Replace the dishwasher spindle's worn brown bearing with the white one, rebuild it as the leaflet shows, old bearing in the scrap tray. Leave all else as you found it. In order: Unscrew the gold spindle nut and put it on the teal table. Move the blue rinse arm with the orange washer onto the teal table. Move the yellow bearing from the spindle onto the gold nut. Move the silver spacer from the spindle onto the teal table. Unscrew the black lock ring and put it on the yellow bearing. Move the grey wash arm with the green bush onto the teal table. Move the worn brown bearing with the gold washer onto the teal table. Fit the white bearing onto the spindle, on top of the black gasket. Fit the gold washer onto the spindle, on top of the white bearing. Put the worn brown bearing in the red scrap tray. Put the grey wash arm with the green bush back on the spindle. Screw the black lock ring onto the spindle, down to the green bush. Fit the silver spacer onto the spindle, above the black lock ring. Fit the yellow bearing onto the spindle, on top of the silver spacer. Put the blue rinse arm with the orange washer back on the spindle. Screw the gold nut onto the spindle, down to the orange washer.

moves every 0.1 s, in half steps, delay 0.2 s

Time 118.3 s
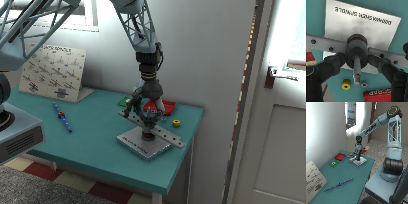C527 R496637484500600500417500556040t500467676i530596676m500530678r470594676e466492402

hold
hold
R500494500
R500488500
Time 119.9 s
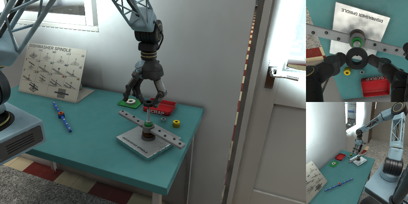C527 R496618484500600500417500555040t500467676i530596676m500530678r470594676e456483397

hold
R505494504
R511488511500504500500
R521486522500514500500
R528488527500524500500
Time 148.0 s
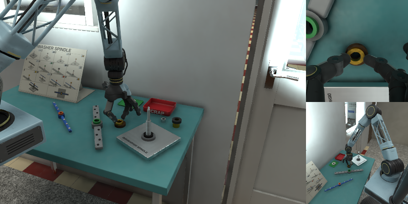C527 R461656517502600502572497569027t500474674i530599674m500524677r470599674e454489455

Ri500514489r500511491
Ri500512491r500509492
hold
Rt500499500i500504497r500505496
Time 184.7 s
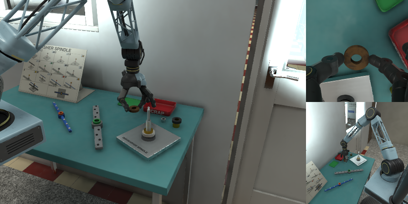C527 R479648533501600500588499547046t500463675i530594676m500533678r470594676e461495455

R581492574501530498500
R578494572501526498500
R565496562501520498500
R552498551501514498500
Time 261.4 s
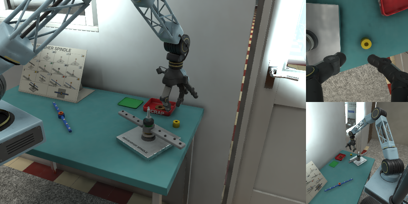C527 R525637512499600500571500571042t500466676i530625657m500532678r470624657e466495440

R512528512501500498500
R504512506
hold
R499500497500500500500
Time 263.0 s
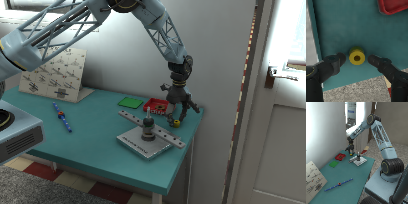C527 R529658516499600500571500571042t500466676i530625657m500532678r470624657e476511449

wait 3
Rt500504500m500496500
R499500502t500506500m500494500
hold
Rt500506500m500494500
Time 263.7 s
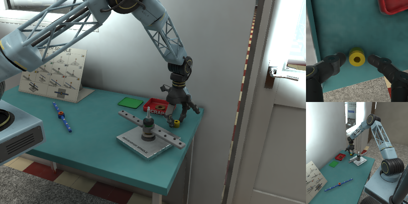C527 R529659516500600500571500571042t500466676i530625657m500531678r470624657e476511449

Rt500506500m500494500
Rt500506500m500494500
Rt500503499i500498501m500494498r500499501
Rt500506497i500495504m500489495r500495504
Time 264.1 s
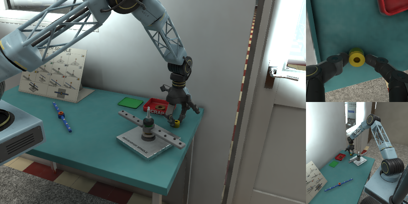C527 R529659516500600500571500571029t500473677i530625657m500525679r470624657e476511449

R498494499t500509496i500493506m500484493r500493506
R498488499t500510496i500492506m500485494r500493506
R500476500t500511496i500492506m500485495r500492506
R500468500t500510497i500492506r500492506
R500468500i500492505r500492506e495484487
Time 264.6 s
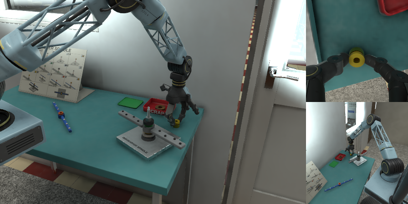C527 R528658516500600500571500571027t500473676i530618662m500523678r470619662e476510449

R500474500t500507498i500492505m500489497r500492505
Rt500504499i500492505m500493498r500493504
Ri500492504r500498501
Ri500494504r500497501
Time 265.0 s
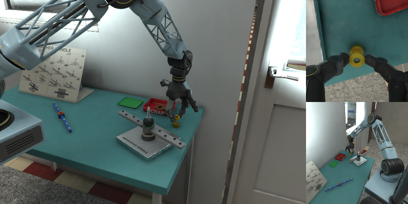C527 R528652516500600500571500571027t500474676i530608669m500524678r470610669e474507447

Rt500505499i500497502r500497501
hold
R498494499
R495484496i500501499
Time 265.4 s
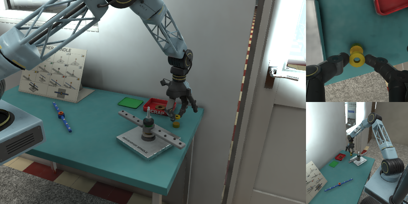C527 R529652516500600500571500571028t500473676i530601673m500524678r470604672e474507447

R489466489
R484448482
R475430476
R464418467
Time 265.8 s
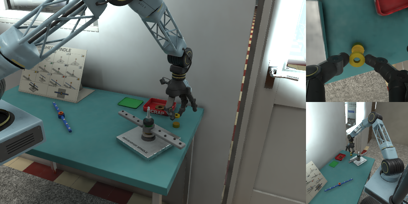C527 R528650515500600500571500571028t500473676i530601673m500524678r470602672e473505446

R456414460t500506498i500499501m500491497r500499501
R451416453t500507498i500496502m500489497r500496502e443430450
R445424446t500508497i500495503m500488496r500495503
R440430442t500509497i500495503m500487496r500494503
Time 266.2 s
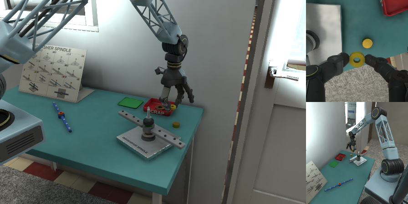C527 R521633509500600500571499571028t500473676i530602672m500524678r470602672e463491439

R436438440t500510497i500496502m500485495
R433448439m500484495r500497501
R437464438
R444478443i500499500
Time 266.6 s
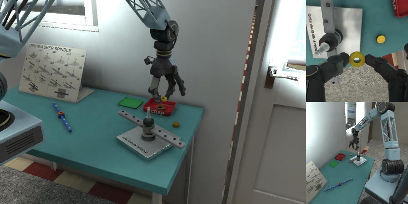C527 R511620499501600500571499571027t500474676i530598675m500524678r470597675e449477429

R457494458e467478475
R471510472
R485520485t500508498m500487496r500499500
R493524495t500505499m500491498
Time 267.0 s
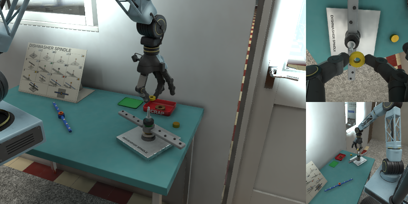C527 R498613486501600500571499571026t500474676i530595676m500524678r470595676e437469423

R498518499t500504499i500503499m500493498r500503499
Ri500505498r500505498
R500502500i500506497r500506498
Rr500505498
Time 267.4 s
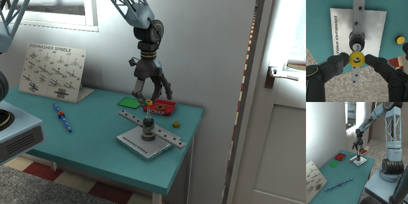C527 R496618484500600500571500571027t500473676i530595676m500524678r470594676e439469422

hold
hold
R500506500
R500514500i500502499r500501499
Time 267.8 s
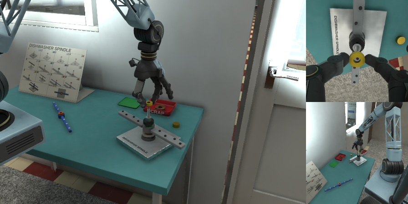C527 R496618484500600500571500571027t500473676i530601673m500524678r470601673e439469423

R500520500
R500518500
R500518500
R500518500
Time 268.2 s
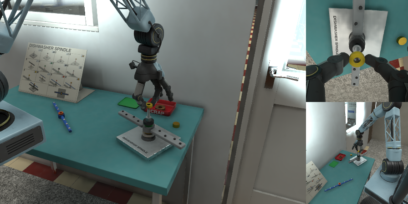C527 R496621485500600500571500571027t500473676i530602672m500524678r470602673e440470423

R500522500
R498524499
R498532499
R500536500
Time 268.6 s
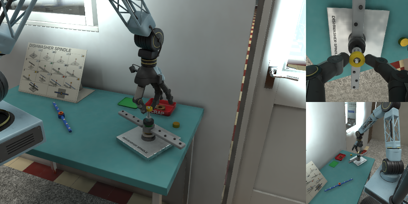C527 R496625484500600500571500571027t500473676i530602672m500524678r470602672e443472424

R500534500
R500524500
hold
R498504499
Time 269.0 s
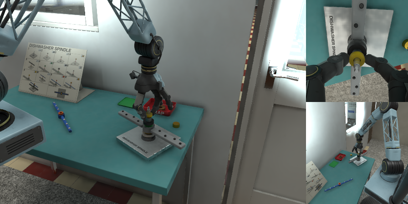C527 R496632484499600500571501571027t500473676i530602672m500524678r470602672e447475426

hold
R500500500
hold
hold
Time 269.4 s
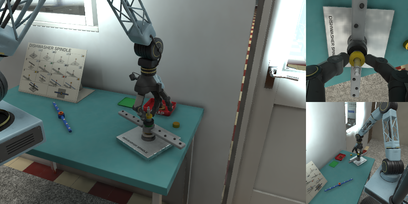C527 R496633484500600500571500571027t500473676i530603672m500524678r470602672e447476427

Rt500504499m500494498
Rt500501500m500498500
Rt500499500m500501500
R500498500
R500488500t500499500m500501500
R500472500t500499500
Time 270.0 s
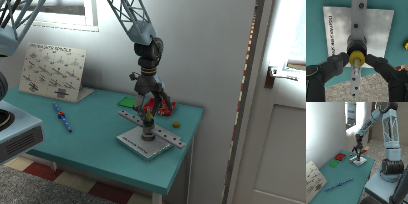C527 R496632484500600500571500571029t500473676i530603672m500525679r470602672e447475427

R500448500t500497500m500503500e472478479
R499432502t500494500i500507496m500506500r500507496
R496432500i500514491r500514491
R487444505i500515490m500503499r500515490
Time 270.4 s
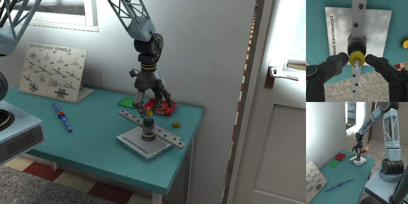C527 R496627485500600500571500571032t500471676i530603672m500526679r470602672e444473425

R465460516i500513490r500513491
R441476527500502500500i500510492r500510493
R416492538500504500500r500507495
R402506545499506502500i500504497
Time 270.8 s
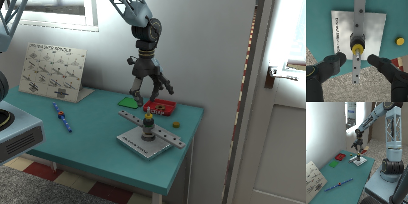C527 R493615486500600500571500571042t500466676i530617663m500531678r470617663e436468423

R395518547499506502500e473490528
R395524547500506500500i500501499r500501499
R395528547500506500500r500501499
R395530547502508501500
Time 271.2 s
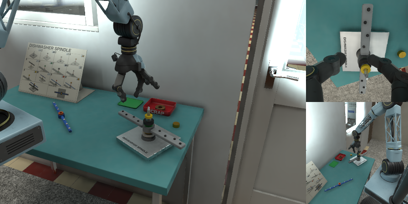C527 R477615493500600500573500568042t500466676i530624657m500531678r470624658e427464428

R397532547501508503500
R398534546501508503500
R398536546499508502500e492508549
R398536546500508500500
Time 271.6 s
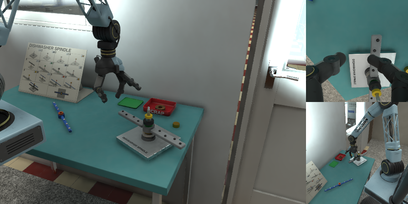C527 R453622504500600500577500564042t500466676i530624657m500531678r470625657e423463437

R401536545502508501500
R403534543502506501500
R406536542500506500500e489516561
R407536541500506500500e489518563
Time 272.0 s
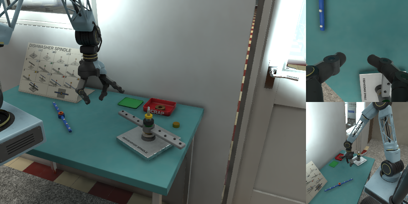C527 R435628512500600499580500560042t500466676i530624657m500531678r470625657e420465448

R407536541502506501500
R404536542502506501500
R403536543502506501500
R403538543500506500500
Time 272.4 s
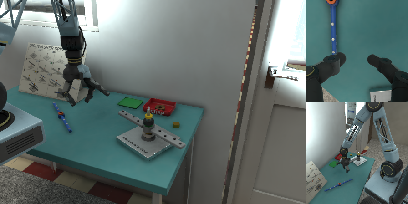C527 R416636520500600499583500556042t500466676i530624657m500531678r470625657e416469461

R414534539
R425528533
R446518525502500501500e479516534
R463512515
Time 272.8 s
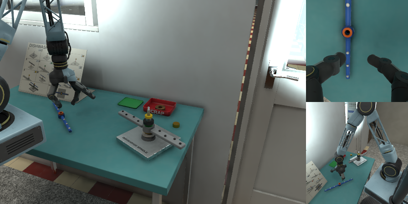C527 R394644530500600499585500552042t500466676i530624657m500531678r470625657e407474476

R481506509
hold
hold
hold
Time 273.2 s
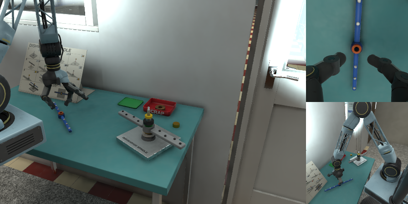C527 R385647534500600500585500552042t500466676i530624657m500531678r470625657e403476482

hold
R500508500
R501518498
R501534498
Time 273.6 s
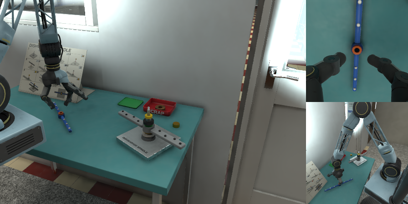C527 R385647534500600500585500552042t500466676i530624657m500531678r470625657e403476482

R500544500
R500548500
R500544500
R501534498
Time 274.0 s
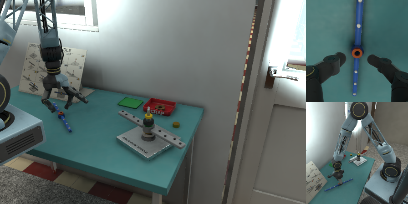C527 R385652534500600500585500552042t500466676i530624657m500531678r470625657e403480487

R500522500
hold
hold
hold
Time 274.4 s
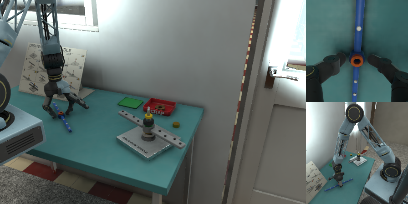C527 R385661534500600500585500552042t500466676i530624657m500531678r470625657e401484494

hold
Rt500503499m500499500
Rt500506499m500496500
R497500501t500506500
Rm500496500
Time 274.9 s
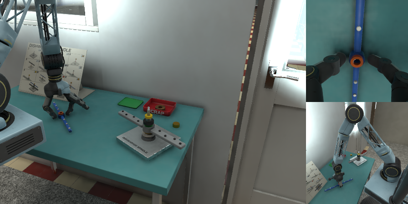C527 R385661534500600500585500552042t500466676i530624657m500531678r470625657e400484494

R500500500t500504500m500496500
Rt500505500m500496500
Rt500505500m500496500
Rt500502499m500497499
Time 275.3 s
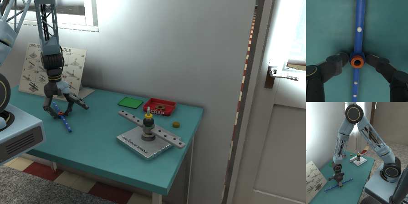C527 R385661534500600500585500552032t500472676i530624657m500527678r470625657e400484494

R500494500t500507497i500497503m500488496r500496504
R500488500t500512495i500494505m500480492r500493506
R500476500t500514495i500493506m500478492r500493506
R500468500i500492506r500492506
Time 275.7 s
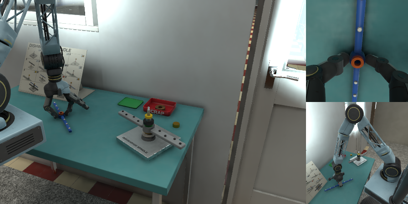C527 R385661534500600500585500552028t500474676i530624657m500525678r470624657e400484494

R500468500i500492506r500492506
R500474500i500492506r500492506
Ri500492505r500492505
Ri500492505r500492505
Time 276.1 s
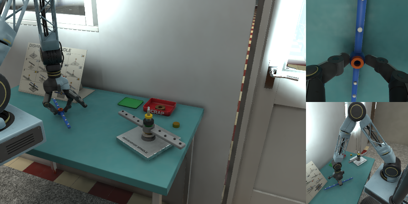C527 R385655534500600500585500552026t500475675i530615664m500524677r470615665e401481489

Ri500492505r500493504
R500498500i500492505r500492504
Ri500492504
Ri500492504r500494503
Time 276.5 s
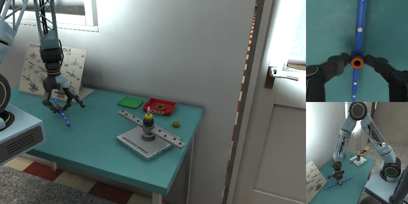C527 R385654534500600500585500552026t500475675i530606670m500524677r470606671e402480488

R503500499i500494503r500494503
R510496496
R524488491
R545478480e536484466
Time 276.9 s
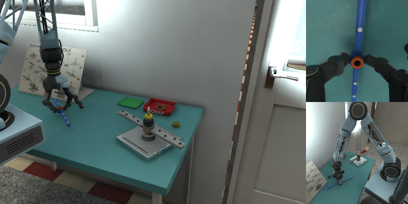C527 R385654534500600500585500552026t500475675i530597675m500524677r470598675e402480487

R563470470500498500500e545478450
R582462461500496500500e537470438
R592458459499494502500e518464432
R597456457500494500500e507464433
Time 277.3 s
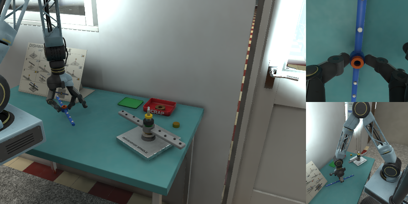C527 R393650530500600500585500553026t500475675i530595676m500524677r470595676e408477481

R597456457500494500500e503468436
R597454457498494499500e513472434
R597456457498492499500
R599456457498492499500
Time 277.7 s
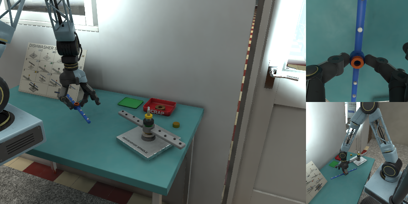C527 R412641522500600501583500556026t500475675i530595676m500524677r470595676e410469467

R598456455500492500500
R597456457500492500500
R598458455498492499500
R599460457498492499500
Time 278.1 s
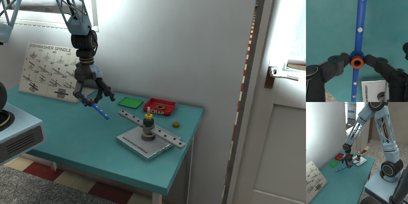C527 R432632513500600501579500561026t500475675i530595676m500524677r470595676e415465453

R599460457498492499500
R599460456500492500500
R599460456500492500500
R598462455498494499500
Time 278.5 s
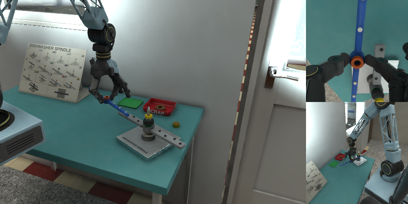C527 R452624504500600500575500566026t500475675i530595676m500524677r470595676e418463442

R599464456498494499500
R599468456500494500500e527504468
R599472455500494500500e530508469
R592480459e532510477
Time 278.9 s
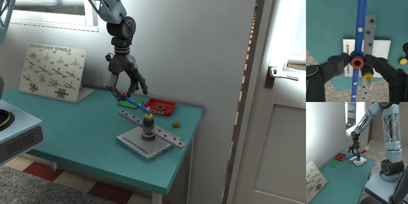C527 R472616495499600500572500569026t500475675i530595676m500524677r470595676e421462434

R577488468499498497500e529510484
R556504476499498497500
R536516483
R517522492
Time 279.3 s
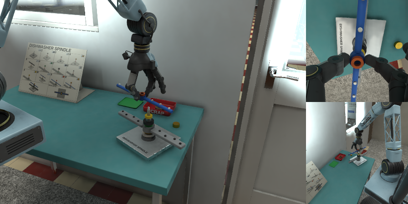C527 R491611487499600500570500572026t500475675i530595676m500524677r470595676e428464429

R505522498
R500514500
hold
R498500499
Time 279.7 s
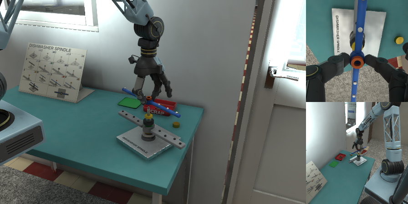C527 R496615484499600500569500572026t500475675i530595676m500524677r470595676e433467429

hold
hold
R500508500500498500500
R500516500
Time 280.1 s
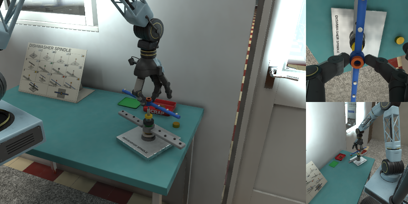C527 R496616484500600500569500572026t500475675i530595676m500524677r470595676e433467429

R500520500500498500500
R500520500
R500520500
R500522500
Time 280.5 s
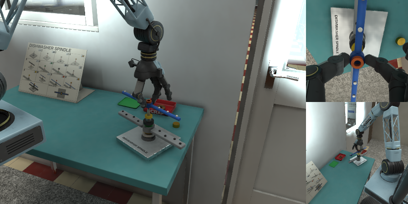C527 R496619484500600500569500573026t500475675i530595676m500524677r470595676e435468430

R500526500
R500530500
R500530500
R500524500
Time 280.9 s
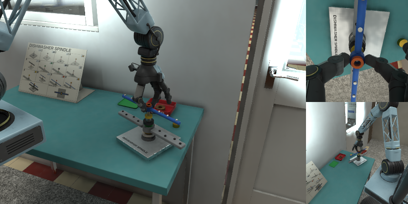C527 R496623484500600500568500573026t500475675i530595676m500524677r470595676e437470431

R498514499
hold
hold
hold
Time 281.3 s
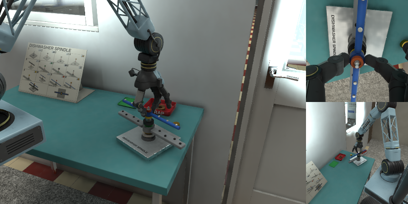C527 R496628484500600500568500573026t500475675i530595676m500524677r470595676e440472433

Rt500507498m500489497
Rt500501500m500499500
Rt500499500m500501500
R500498500
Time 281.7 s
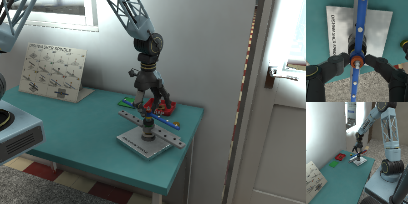C527 R496628484500600500568500573026t500475675i530595676m500524677r470595676e440472433

R500490500t500499500m500500499
R500476500t500499500m500501500
R499456502t500495500m500504500
R501444503i500502499r500502499
